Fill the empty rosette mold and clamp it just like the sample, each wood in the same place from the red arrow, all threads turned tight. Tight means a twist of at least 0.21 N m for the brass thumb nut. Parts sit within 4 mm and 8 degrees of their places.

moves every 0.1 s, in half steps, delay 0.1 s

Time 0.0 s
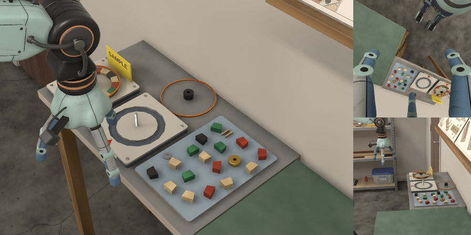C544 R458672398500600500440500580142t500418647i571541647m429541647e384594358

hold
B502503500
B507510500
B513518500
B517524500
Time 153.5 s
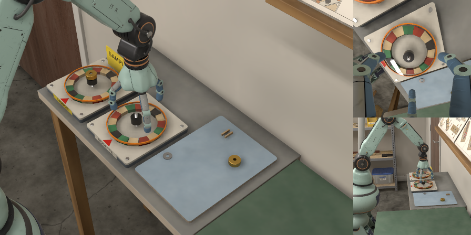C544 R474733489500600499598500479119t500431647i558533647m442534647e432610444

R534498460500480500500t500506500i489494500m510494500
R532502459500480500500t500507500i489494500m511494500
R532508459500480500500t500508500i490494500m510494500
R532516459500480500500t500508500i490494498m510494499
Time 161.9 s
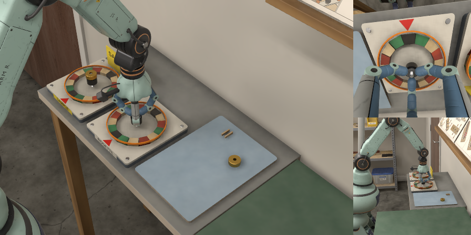C544 R470744494500600500493500600018t500481632i514508632m485508632e435615450

Rt500494500i506504500m494504500
hold
Ri503503500
hold
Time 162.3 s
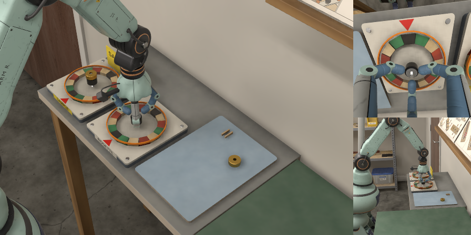C544 R470743494500600500493500600032t500475632i520511632m480512632e435615450

hold
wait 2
R500486500t500498500i503501500m497502500
R500470500t500495500i505503500m494503500
R500460500t500495500
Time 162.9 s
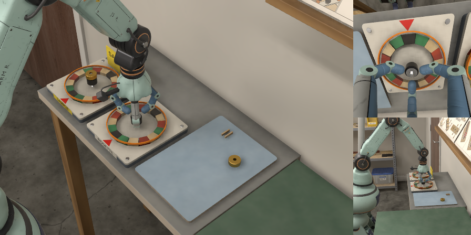C544 R470742494500600500493500600035t500474632i522513632m478512632e434614450

R500456500
R500472500i502501500
R500490500
R500500500
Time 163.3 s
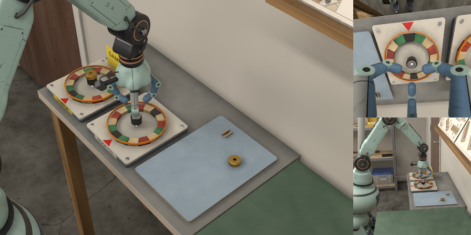C544 R470734494500600500493500600045t500469632i526516632m473515632e431610446

hold
Ri500500501m500501501
Rt500494506i505503506m495504506
Rt500479514i519511514m481511514
Rt500466514i529517514m471517514
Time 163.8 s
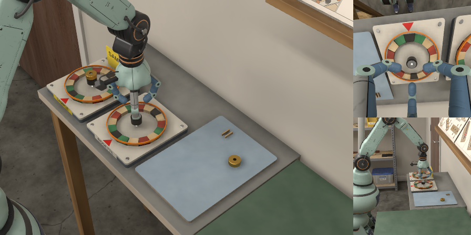C544 R470734494500600500493500600053t500466636i530518636m470518636e431610446

Rt500458507i534519508m466519508
Rt500470501
Rt500483498i516509498m484509498
hold
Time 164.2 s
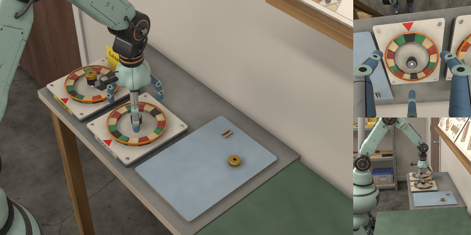C544 R470734494500600500493500600137t500422647i565538648m435538648e431610446

Rt500497499
Rt500499500m498501500
hold
R501500499t500506500i494497500m506496500
R514496494500496500500t500513500i489494500m511494500
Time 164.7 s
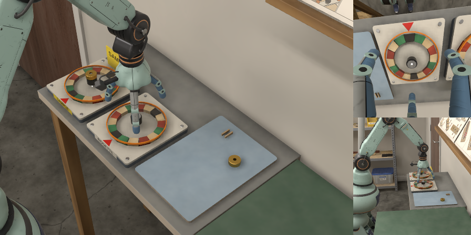C544 R470734494500600500493500600142t500418646i571541646m429541646e431610446

R531492486500490500500t500512500i489494500m510494500
R555490473500482500500t500510500i490494500m510495500
R578488459500474500500t500506500i490494500m510494500
R596490451500470500500t500505500i490494500m510494500
